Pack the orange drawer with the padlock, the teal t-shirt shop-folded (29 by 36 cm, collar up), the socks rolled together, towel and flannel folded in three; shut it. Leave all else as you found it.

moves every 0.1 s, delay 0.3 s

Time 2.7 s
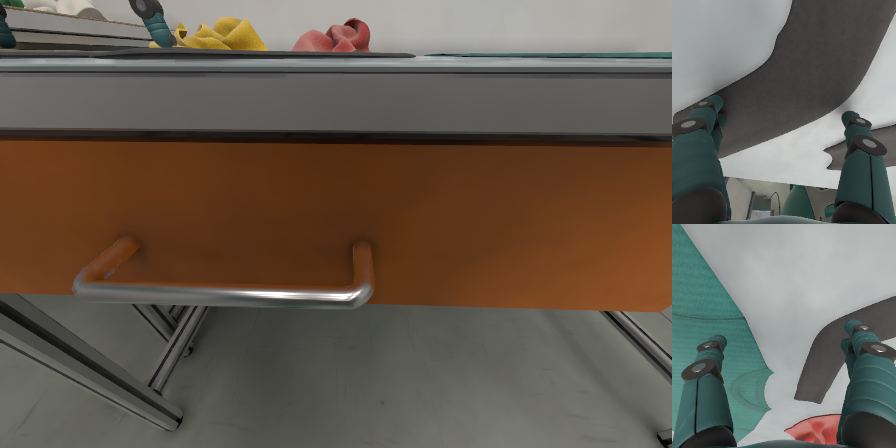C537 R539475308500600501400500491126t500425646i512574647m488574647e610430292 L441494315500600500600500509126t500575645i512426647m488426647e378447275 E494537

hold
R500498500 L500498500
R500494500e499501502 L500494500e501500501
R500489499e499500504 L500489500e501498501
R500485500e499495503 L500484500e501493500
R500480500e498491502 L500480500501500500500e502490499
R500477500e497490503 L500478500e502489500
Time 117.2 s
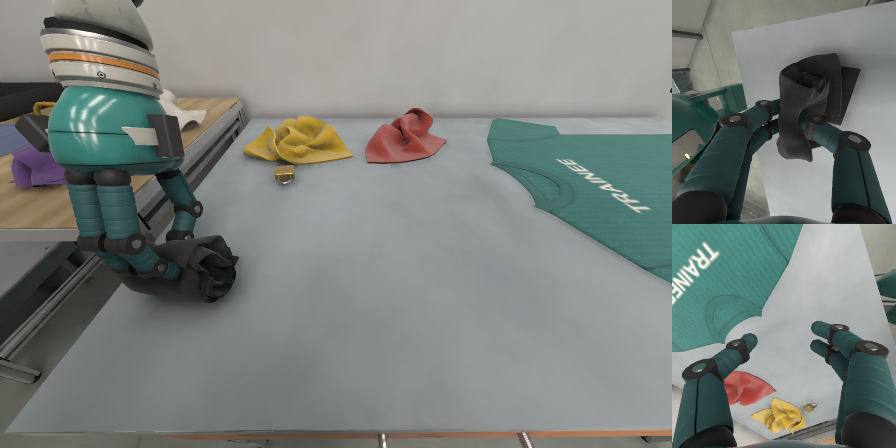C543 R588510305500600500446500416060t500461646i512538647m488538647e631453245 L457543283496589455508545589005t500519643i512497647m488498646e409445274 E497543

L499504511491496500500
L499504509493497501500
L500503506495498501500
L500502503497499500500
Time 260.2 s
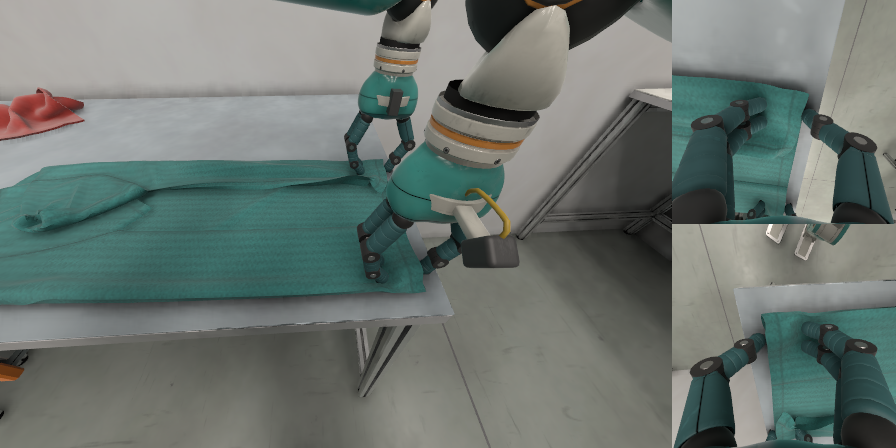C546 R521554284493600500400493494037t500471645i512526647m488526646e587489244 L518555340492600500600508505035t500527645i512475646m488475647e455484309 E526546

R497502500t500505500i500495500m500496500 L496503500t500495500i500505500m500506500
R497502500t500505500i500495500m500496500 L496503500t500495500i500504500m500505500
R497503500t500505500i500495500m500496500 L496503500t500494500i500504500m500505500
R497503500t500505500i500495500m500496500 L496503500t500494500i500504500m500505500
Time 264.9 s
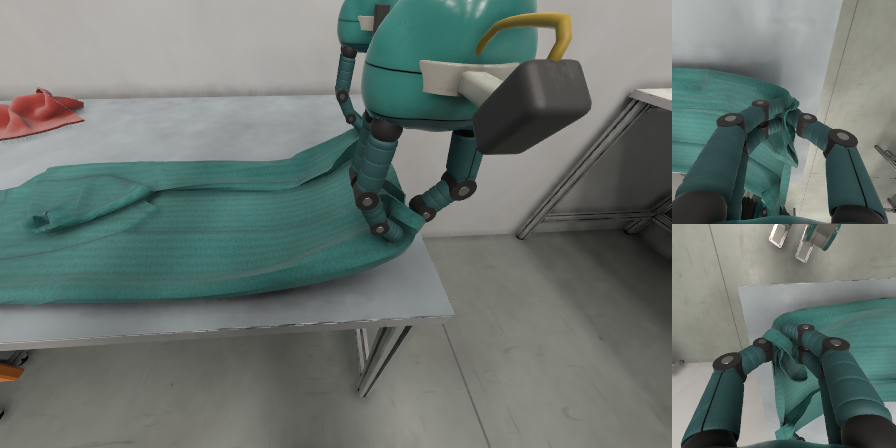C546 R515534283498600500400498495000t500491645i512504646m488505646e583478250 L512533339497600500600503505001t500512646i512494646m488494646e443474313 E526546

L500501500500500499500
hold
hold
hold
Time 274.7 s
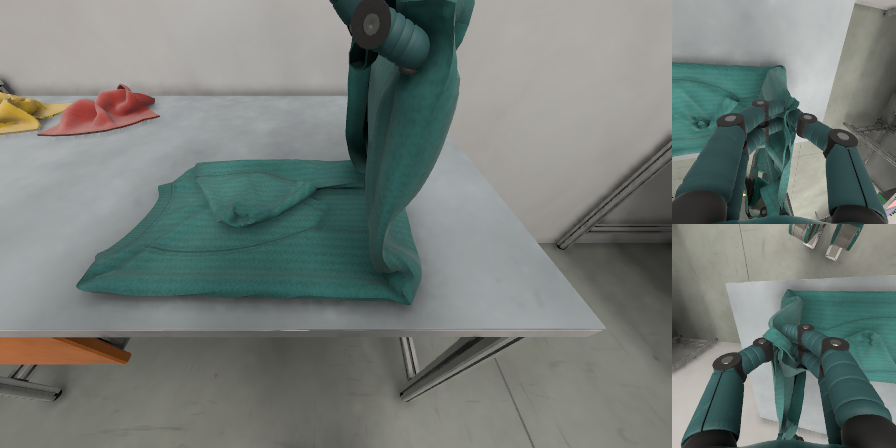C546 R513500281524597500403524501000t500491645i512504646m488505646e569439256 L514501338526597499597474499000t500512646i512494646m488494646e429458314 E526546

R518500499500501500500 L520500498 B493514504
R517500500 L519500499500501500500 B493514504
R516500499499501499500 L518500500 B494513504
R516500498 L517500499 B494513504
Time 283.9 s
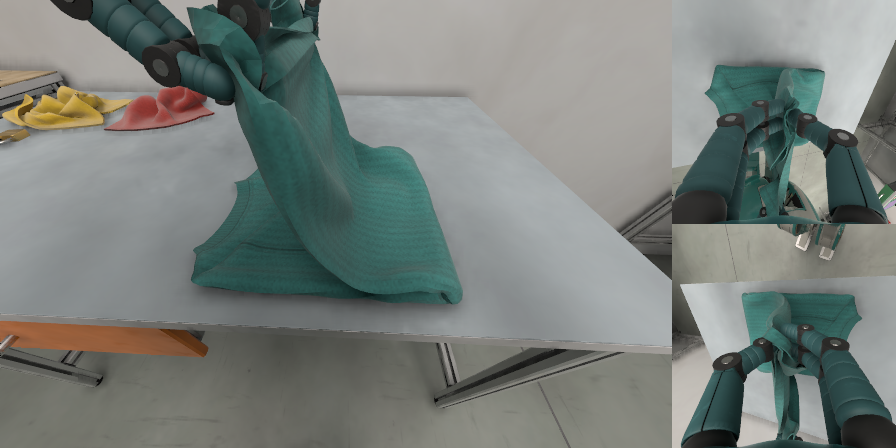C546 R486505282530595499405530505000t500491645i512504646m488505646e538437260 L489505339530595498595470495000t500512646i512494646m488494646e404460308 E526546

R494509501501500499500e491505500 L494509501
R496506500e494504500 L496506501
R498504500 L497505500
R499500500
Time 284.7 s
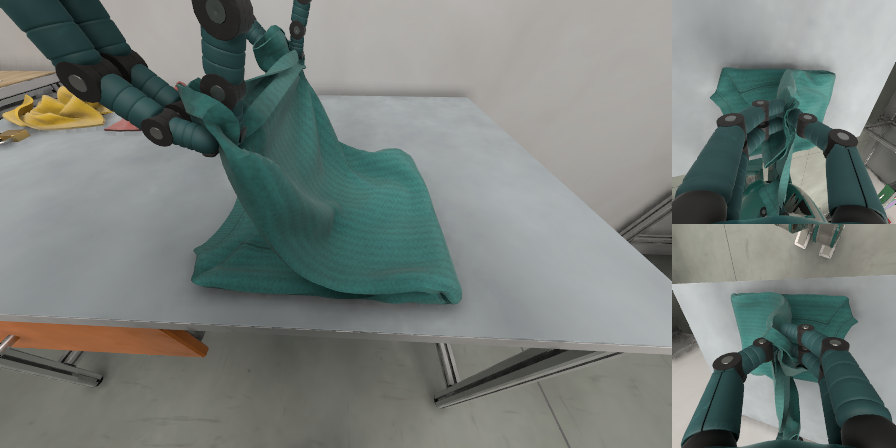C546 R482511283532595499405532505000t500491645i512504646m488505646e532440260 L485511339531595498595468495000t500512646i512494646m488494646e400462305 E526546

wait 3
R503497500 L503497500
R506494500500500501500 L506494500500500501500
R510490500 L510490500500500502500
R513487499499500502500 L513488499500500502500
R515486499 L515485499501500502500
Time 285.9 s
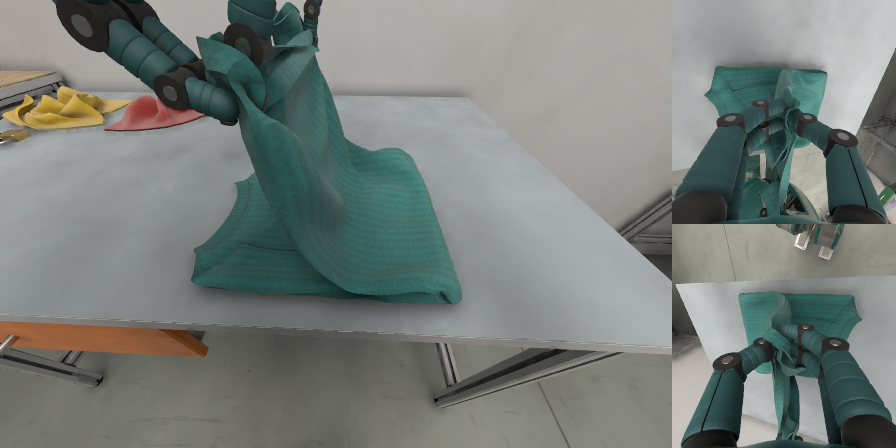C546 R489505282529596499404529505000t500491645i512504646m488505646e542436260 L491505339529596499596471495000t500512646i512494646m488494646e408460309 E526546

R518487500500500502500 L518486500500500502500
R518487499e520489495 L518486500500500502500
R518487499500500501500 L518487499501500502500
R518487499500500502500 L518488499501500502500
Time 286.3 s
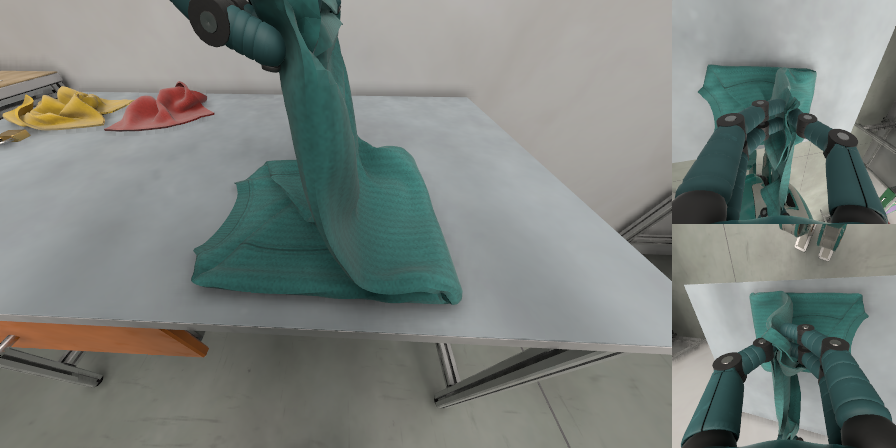C546 R496499282525597498403526505000t500491645i512504646m488505646e552433259 L499499338526597498596474495000t500512646i512494646m488494646e417457312 E526546

R518487499500500502500 L518488499
R519489499499500502500 L519489499500500502500
R519489500499500502500 L519489499500500502500
R520488500500500502500 L520488499500500502500
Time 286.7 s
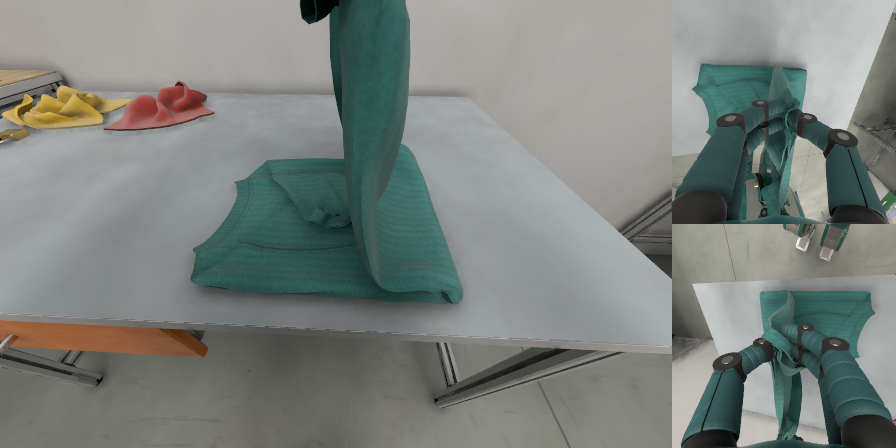C546 R504493281523597499403523505000t500491645i512504646m488505646e561429256 L507493338523597499597477495000t500512646i512494646m488494646e426454314 E526546

R520487499500500502500 L520488499500500502500
R520488499500500502500 L520488499500500503500
R520489499500500503500 L520488499500500503500
R520489499 L521489499500500502500
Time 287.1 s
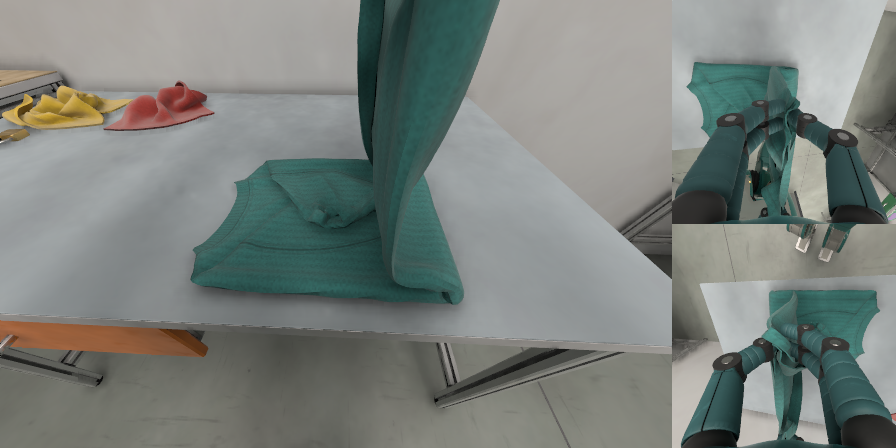C546 R513488281520598499402520505000t500491645i512504646m488505646e571428252 L516487337520598499598480495000t500512646i512494646m488494646e437450314 E526546

R521490499500500502500e519495487 L521490499501500502500
R521492499500500502500 L521492499501500502500
R521494499500501503500 L521494499500500502500
R521497499 L521499499500500503500
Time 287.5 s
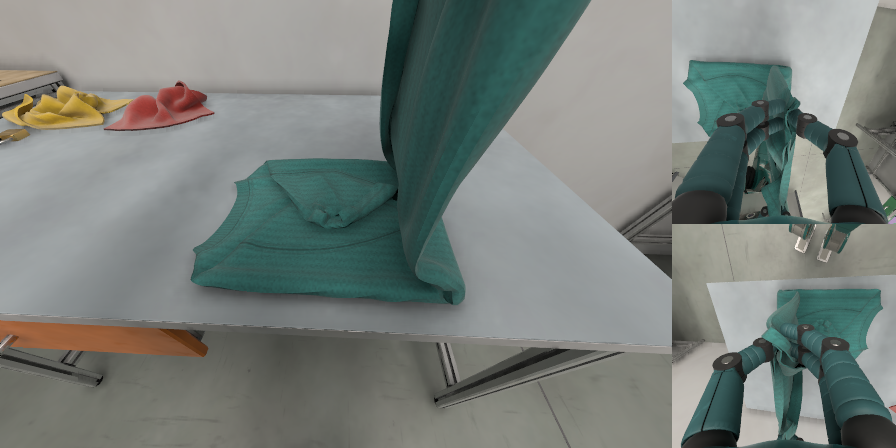C546 R522483281516599499401516505000t500491645i512504646m488505646e580427248 L525483337516599499599484495000t500512646i512494646m488494646e449446313 E526546

R521499500500500502500 L521499500
R520501500500500502500 L521501499501500502500
R520504499500500502500 L521504499500500502500
R520506499 L521506499
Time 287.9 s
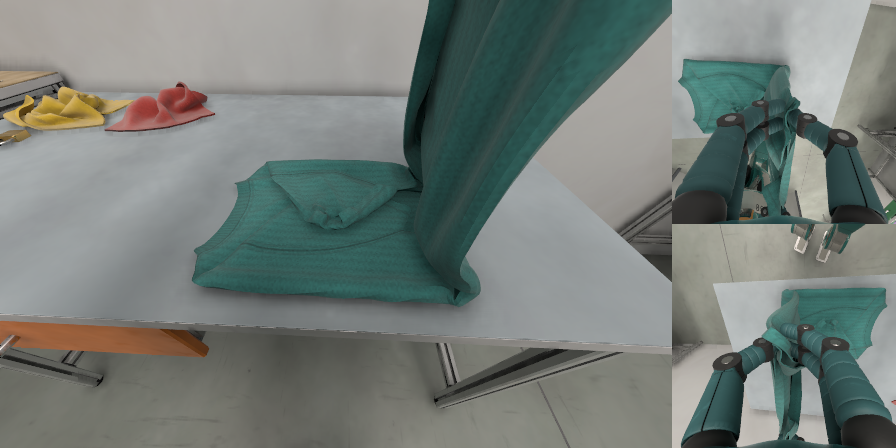C546 R531481280512599499401512505000t500491645i512504646m488505646e588428242 L534481336512599500599488495000t500512646i512494646m488494646e461444310 E526546

R519507500500500502500 L519508499500500501500
R514506500 L514507500
R509505500 L510504500501500501500
R504502500t500527484 L505502500
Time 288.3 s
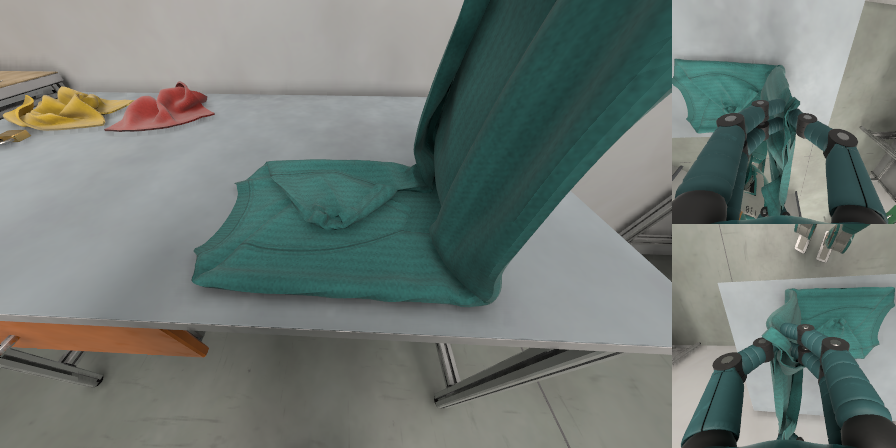C546 R541483280509600499401509505000t500491645i512504646m488505646e596431238 L543484336509600500599491495000t500512646i512494646m488494646e472444306 E526546

hold
R500500500
hold
hold
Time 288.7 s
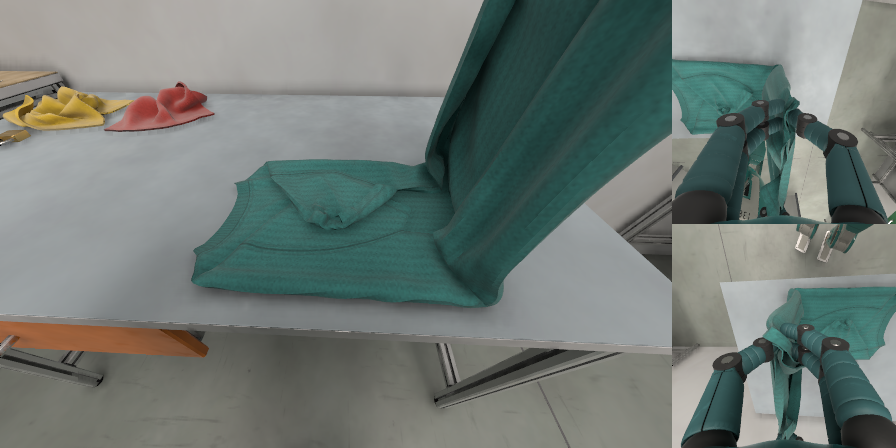C546 R543485280508600499400508505000t500491645i512504646m488505646e598432236 L546485336508600500600492495000t500512646i512494646m488494646e476444304 E526546

hold
hold
hold
L500500500499500500500
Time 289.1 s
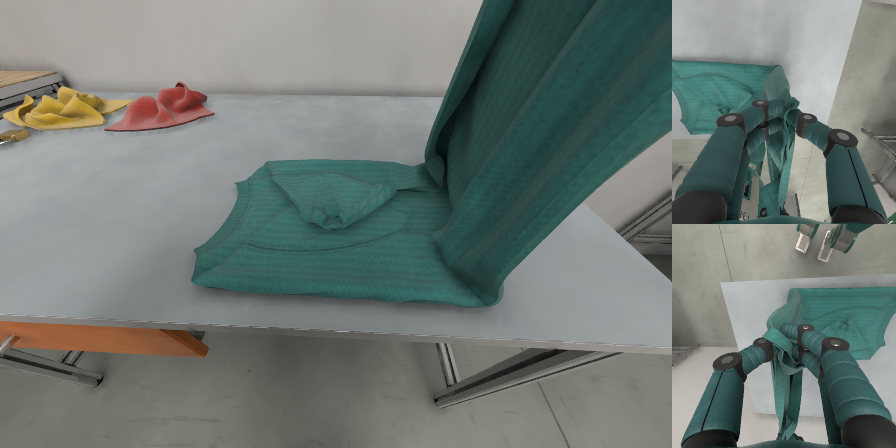C546 R543485280508600499401508505000t500491645i512504646m488505646e598432236 L546485336508600501600492495000t500512646i512494646m488494646e476444304 E526546

hold
hold
hold
hold
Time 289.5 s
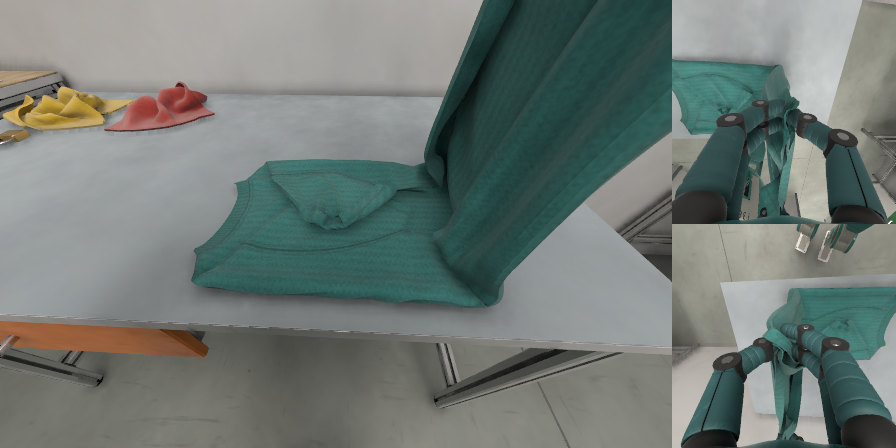C546 R543485280508600499401508505000t500491645i512504646m488505646e598432236 L546485336508600500600492495000t500512646i512494646m488494646e476444304 E526546

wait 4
L499500500
R496502500 L495502500
R491505500 L491505501500500499500
R485508500500500498500 L485508501500500498500
R481511501501500497500 L480510501500500497500
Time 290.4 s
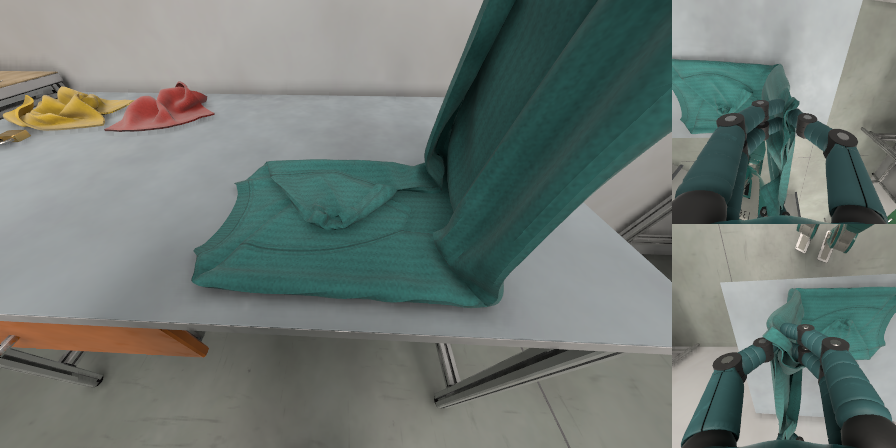C546 R543485280508600499400508505000t500491645i512504646m488505646e597432237 L545485336508600500600492495000t500512646i512494646m488494646e475444304 E526546

R478513501501500497500e483499515 L477512501500500497500
R476514500500500497500e480499516 L476513501499500497500
R476514500500500497500 L476514501499500497500
R477514501500500497500 L477513501500500497500
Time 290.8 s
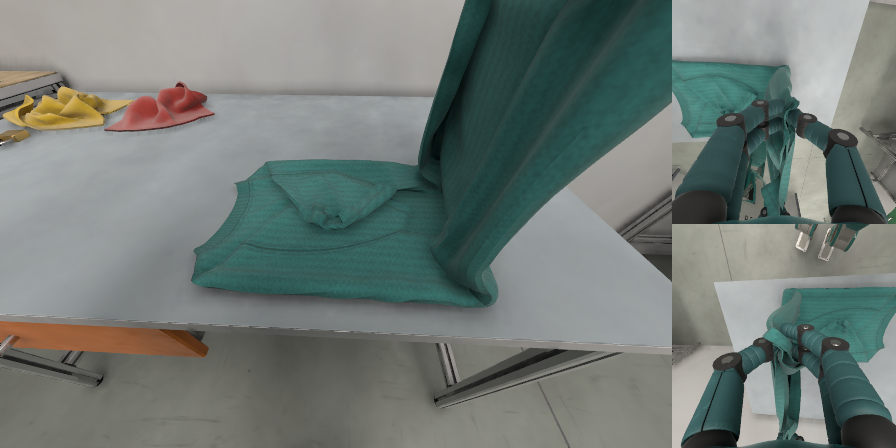C546 R535489280512599499401512505000t500491645i512504646m488505646e592432242 L538489336512599500599488495000t500512646i512494646m488494646e462448310 E526546

R477515501500500498500 L476516501499500497500
R477516501500500498500 L477516502499500497500
R477516501500500497500 L477515502500500497500
R477516501500500497500 L477515501500500497500
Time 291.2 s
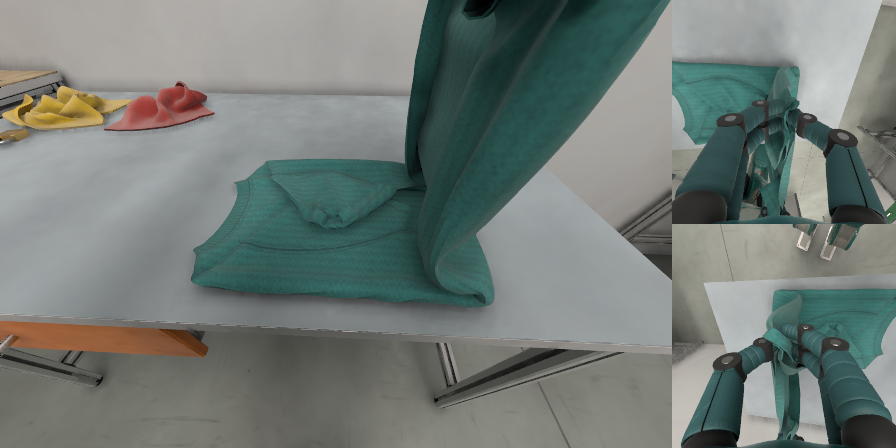C546 R525496280516599499401516505000t500491645i512504646m488505646e582434249 L527496337517599499598483495000t500512646i512494646m488494646e448453314 E526546

R478516500500500497500 L477516501499500498500
R478516500500500498500 L478517501499500498500
R478517501500500498500 L479517501500500497500
R479518501500500498500 L479517501
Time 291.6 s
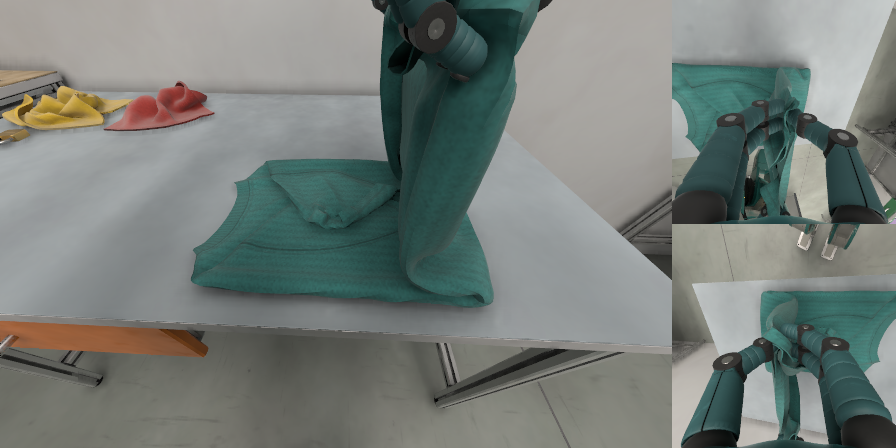C546 R514504281521598499402521505000t500491645i512504646m488505646e571437255 L516504337521598498598479495000t500512646i512494646m488494646e435458315 E526546

R479517500500500498500 L479517501500500498500
R479517500500500498500 L479518501499500497500
R479518501500500498500 L479518502499500497500
R479519501500500498500e473508505 L479518502500500498500
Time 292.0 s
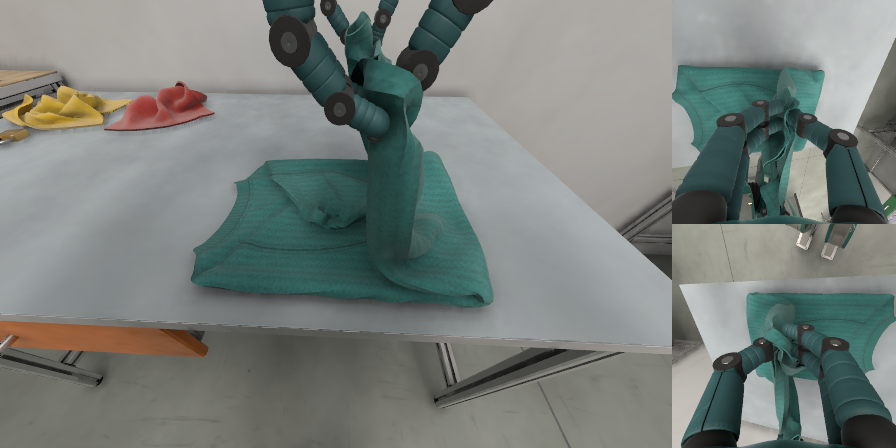C546 R504511281524597499403524505000t500491645i512504646m488505646e561441259 L507511338525597498597475495000t500512646i512494646m488494646e424463314 E526546

R481518500501500498500 L481518501500500498500
R483516500501500498500 L483516500500500498500
R487512500500500498500 L487513500
R491509500 L491509501500500499500
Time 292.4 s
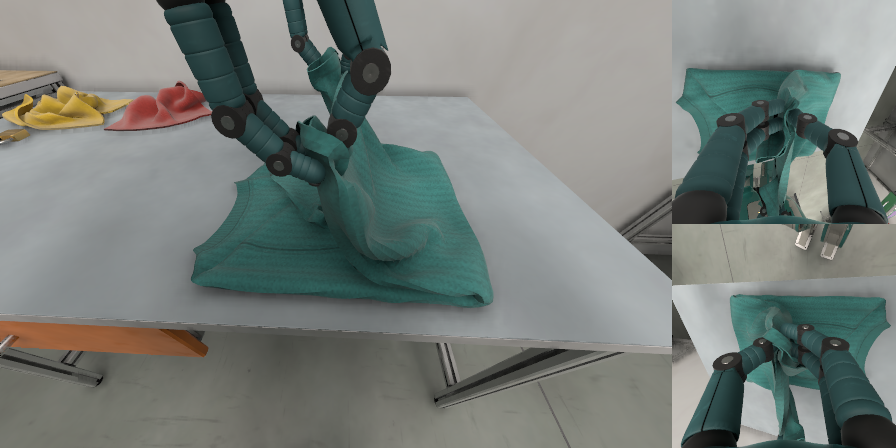C546 R496518282527596499404527505000t500491645i512504646m488505646e549445262 L499518338528596498596472495000t500512646i512494646m488494646e413466311 E526546

R495505500
L499501500
hold
hold
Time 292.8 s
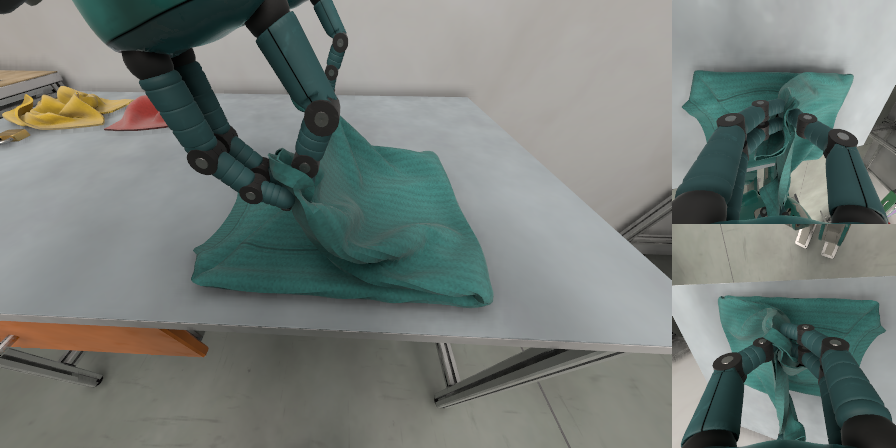C546 R492523282529596499405529505000t500491645i512504646m488505646e544448262 L495523339529596498595471495000t500512646i512494646m488494646e409468309 E526546

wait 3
R501500500 L501500500
R503500500 L503500500 B500501501
R506500500 L506500500 B499503502
R508500500500501500500 L509500499 B498506503
R509499499 L511500499500501499500 B497507505
R511499498500501500500 L513499499 B497508506
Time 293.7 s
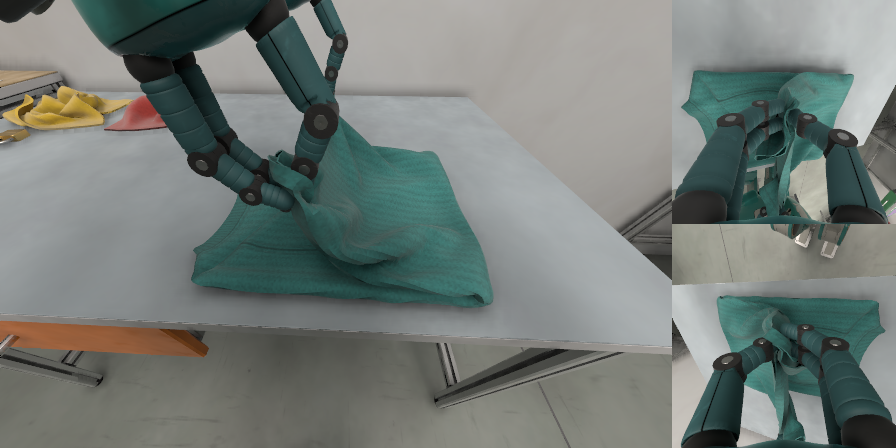C546 R493523282529596499404529505000t500491645i512504646m488505646e545448262 L496523339529596498596471495000t500512646i512494646m488494646e410468310 E526546

R514500498 L517499498500502500500 B497510506
R516500498500502499500 L519500498 B496511507
R517500498 L520501498500501500500 B496512508
R518500497500502500500 L522500497500502500500 B496513509
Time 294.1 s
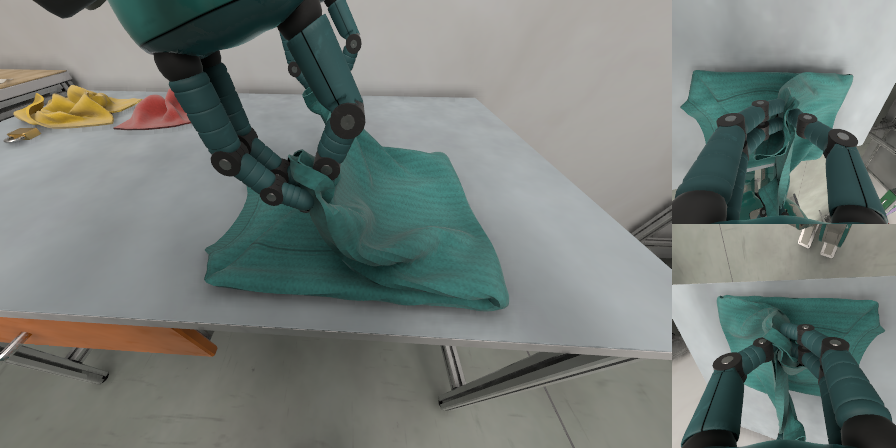C546 R498522281529596499404529506000t500491645i512504646m488505646e550447262 L501522338530595497595470494000t500512646i512494646m488494646e414469311 E526546

R520500497500502500500 L524500497500502500500 B495514509
R521500498499502500500 L525500496500502500500 B495515509
R521500497500502500500 L524499496501502499500 B495515509
R521500496500502500500e519495494 L525500496501502499500 B495515510
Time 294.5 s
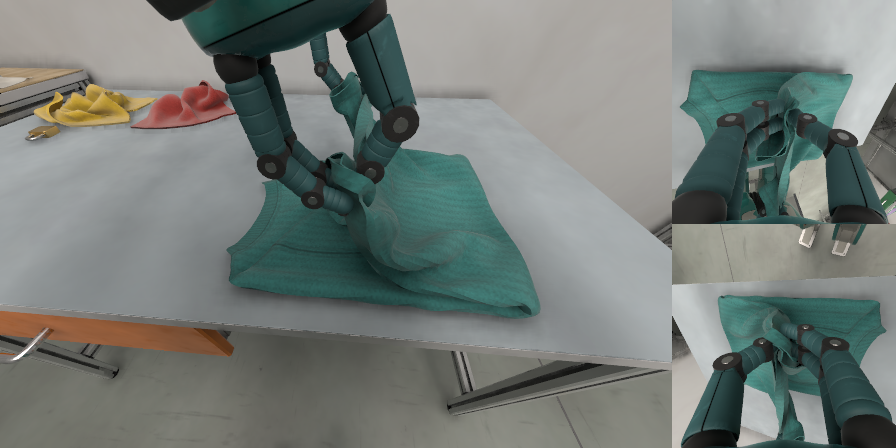C546 R507523280529596498405529509000t500491645i512504646m488505646e558447261 L512523336529596496595471491000t500512646i512494646m488494646e424470313 E526546

R521500496500502500500e518494494 L526500496500502500500 B494515510
R521500496500502500500 L525499496 B495515510
R521501496499502499500 L524501495500502500500 B495514509
R520499497499502499500 L523500496 B495514509
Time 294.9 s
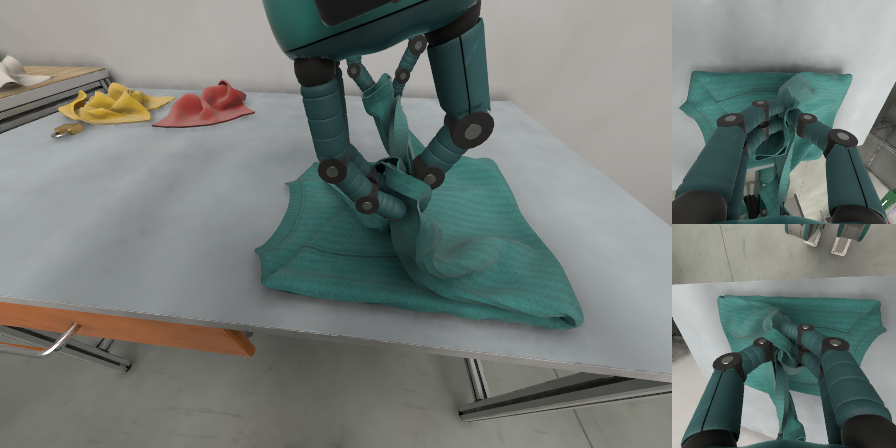C546 R515523279529596497405529512000t500491645i512504646m488505646e566445259 L522523335529596496595470488000t500512646i512494646m488494646e433471314 E526546

R519499496500502500500 L522500495500502500500 B495513509
R517500496500502500500 L520499495 B496512508
R515500496500502500500 L518500496500501499500 B497511507
R513500497 L516500497500501499500 B497510506
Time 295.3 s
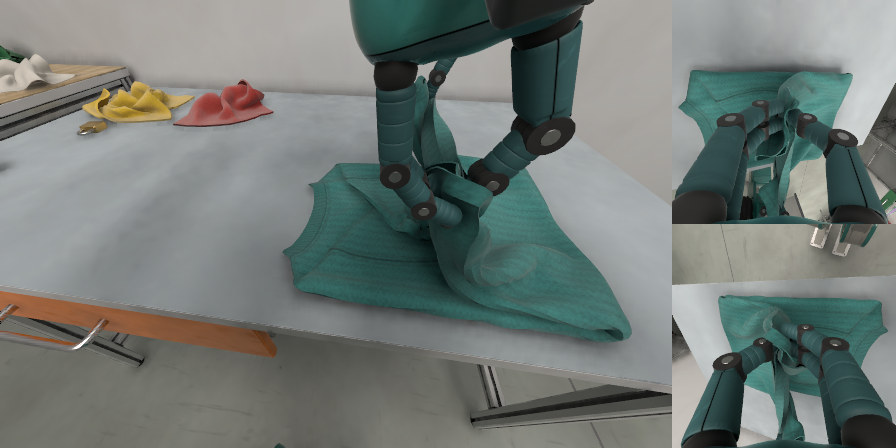C546 R524523277529596495406529514000t500491645i512504646m488505646e574445256 L532523333529596495595471486000t500512646i512494646m488494646e443471314 E526546

R511500498500501500500 L514501498500501500500 B497508505
R509500498 L511500497500501500500 B497506504
R508500498 L508499497 B498505503
R505500499 L506500498 B499504502
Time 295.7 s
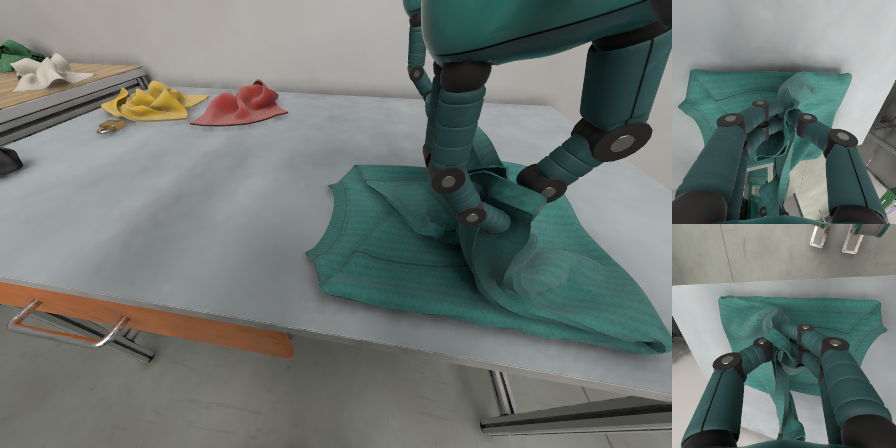C546 R530523275529596495406529517000t500491645i512504646m488505646e580444253 L540523331529595494594470484000t500512646i512494646m488494646e451471313 E526546

R502500500
hold
hold
hold
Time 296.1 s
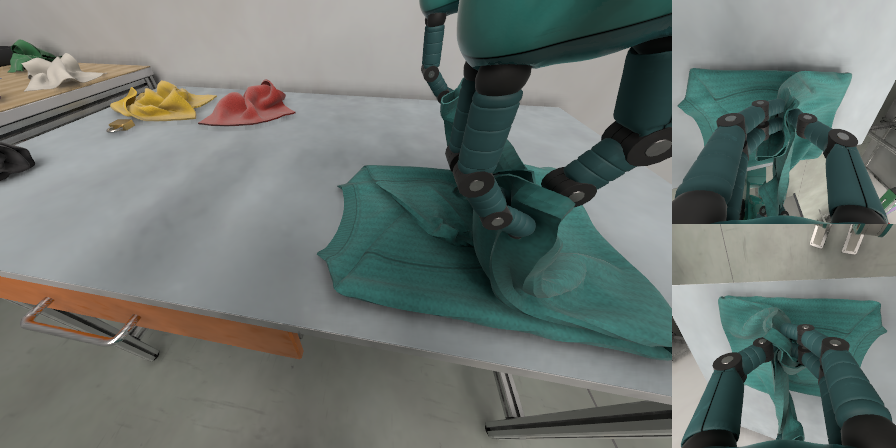C546 R533523275529596495406529517000t500491645i512504646m488505646e582444252 L543523330529595494594470483000t500512646i512494646m488494646e454471312 E526546

hold
R497502501 L497502501
R494505502500500499500 L494505502500500499500
R491508502 L491508502
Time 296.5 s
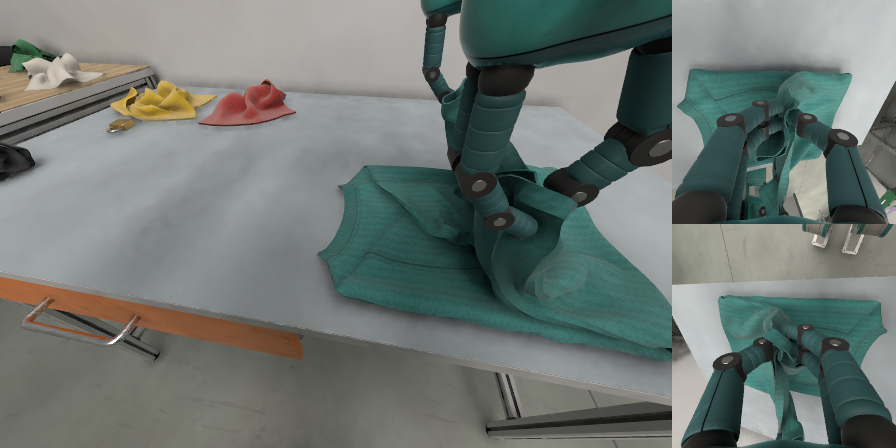C546 R533523274529596495406529517000t500491645i512504646m488505646e582444252 L543523330529595494594470483000t500512646i512494646m488494646e454471312 E526546

R488511503500500498500 L489510503500500498500
R487513503500500498500 L487513504
R486513503499500498500 L485514504500500498500
R486513504499500498500 L485514503500500498500
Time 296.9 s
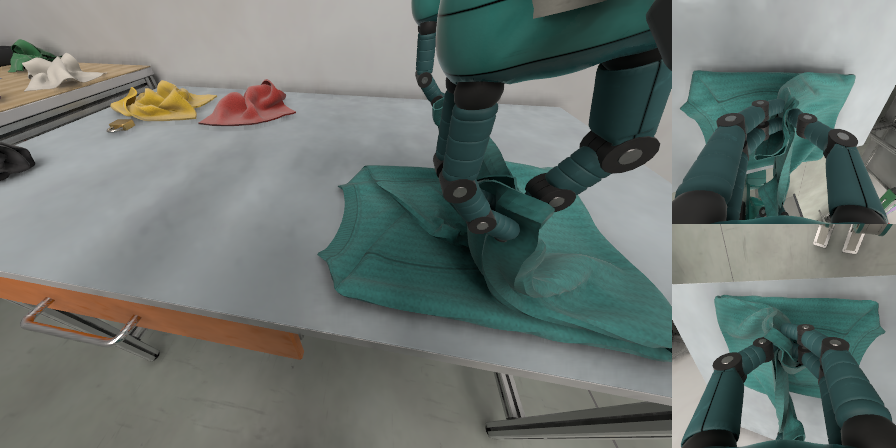C546 R530525275530595495406530517000t500491645i512504646m488505646e577447255 L540525331530595494594469483000t500512646i512494646m488494646e449473313 E526546

R485514503500500498500 L485513503500500498500
R485515502500500498500 L486514504499500498500
R486514502500500498500 L486514503499500498500
R486514503500500498500 L486514503500500498500
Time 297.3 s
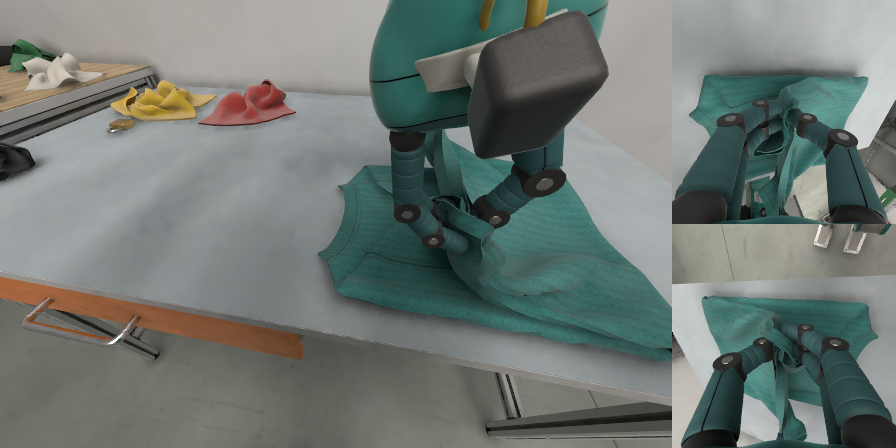C546 R524531277533594494407534517000t500491645i512504646m488505646e569451258 L534531332533594494593466483000t500512646i512494646m488494646e442477313 E526546

R486514503500500498500 L486514503500500498500
R487514502 L487514502500500498500
R488513502500500499500 L488512502500500498500
R491510501500500499500 L491510502
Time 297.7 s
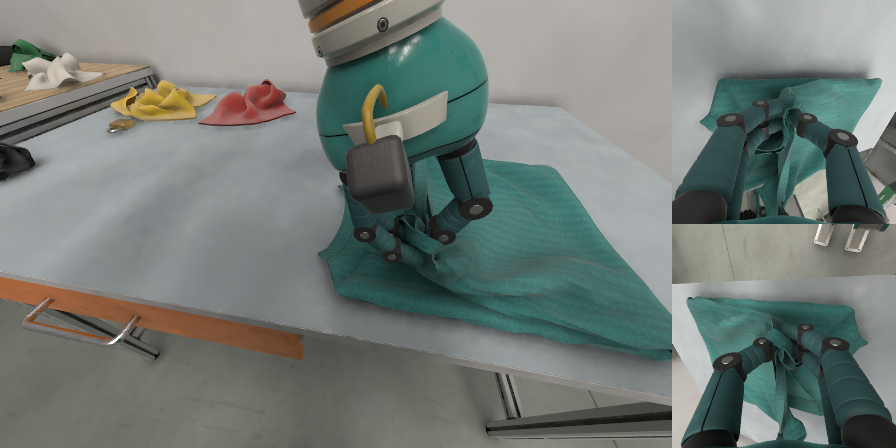C546 R517538278537593493409537517000t500491645i512504646m488505646e561456261 L527538334536593493591463483000t500512646i512494646m488494646e435480312 E526546

R494506500500500499500 L494507502500499499500
R497503500 L497504501
hold
hold
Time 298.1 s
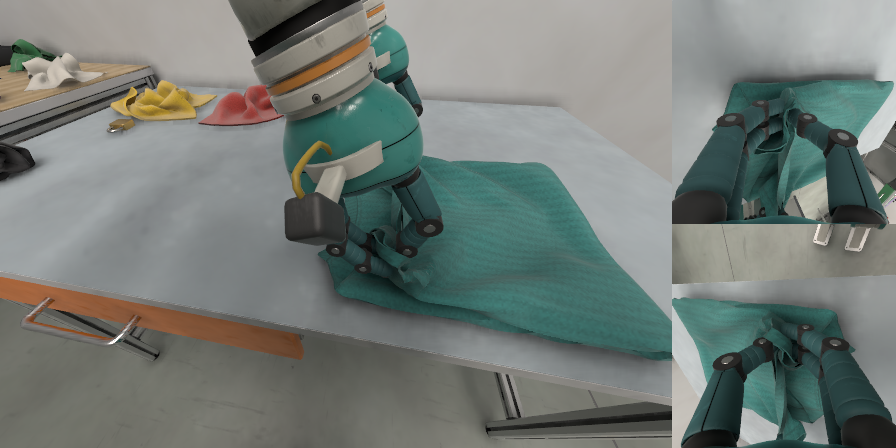C546 R513543279538592493409539517000t500491645i512504646m488505646e556460262 L523543335538592493591461484000t500512646i512494646m488494646e431483311 E526546

hold
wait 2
R500505500 L500504500
R500510500 L501509500499501500500
R500512500 L501512499
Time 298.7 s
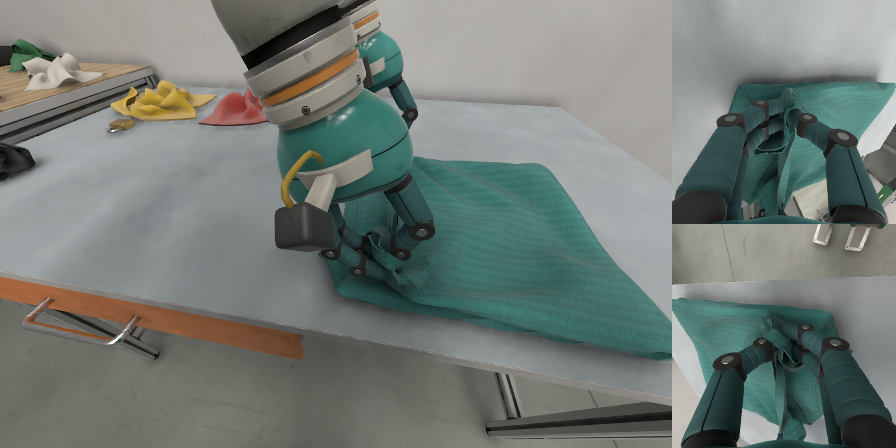C546 R513543279538592493409539517000t500491645i512504646m488505646e555460262 L523543335538592493591461484000t500512646i512494646m488494646e430483311 E526546

R500510500 L500511500
R500506500 L500507500
R500502500500499500500
hold
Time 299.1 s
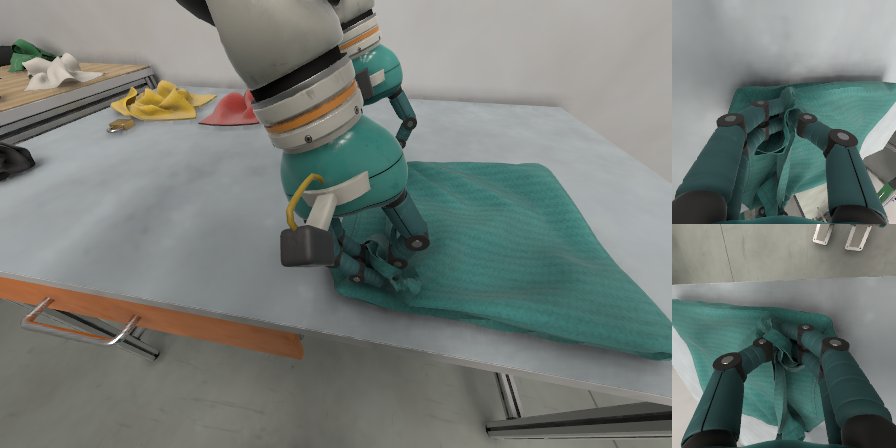C546 R513548279538592493409539516000t500491645i512504646m488505646e555463262 L523548334538592492591461483000t500512646i512494646m488494646e431485311 E526546

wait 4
Rt500524486i500484491m500484491 Lt500476486i500517491m500517491
Rt500508494i500498497m500498497 L499499501t500490494i500503497m500503497
R499499500t500490499i500514500m500514500 Lt500507499i500487500m500487500
Rt500483500i500520500m500519501 L499499500t500514500i500482501m500481501
R499499500t500481501i500521501m500520501 L499499500t500516501i500481501m500481501
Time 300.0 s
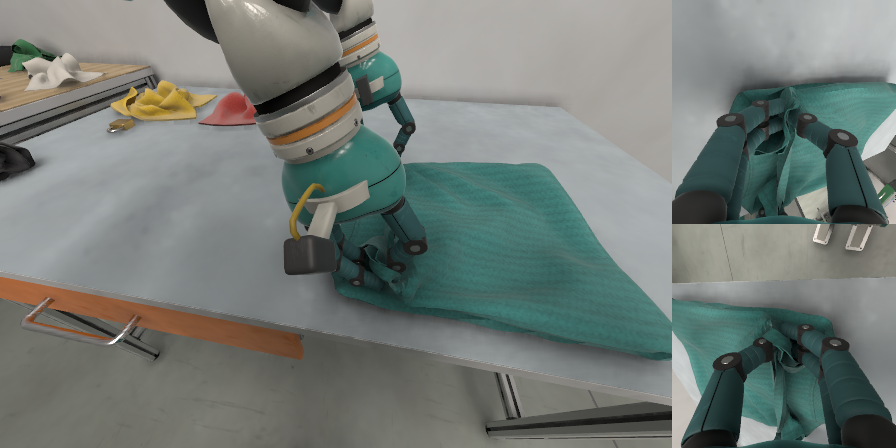C546 R513548279538592493409539516000t500491645i512504646m488505646e555463262 L523548334538592492591461483001t500512646i512494646m488494646e431485310 E526546

R499499500500501500500t500489501i500512501m500512501 L498499501501500500500t500510501i500489501m500489501
R499499500t500497501i500504501m500504501 L498498501t500503500i500496500m500496500
R499499500
R499499500t500504499i500497499m500497499 Lm500501500
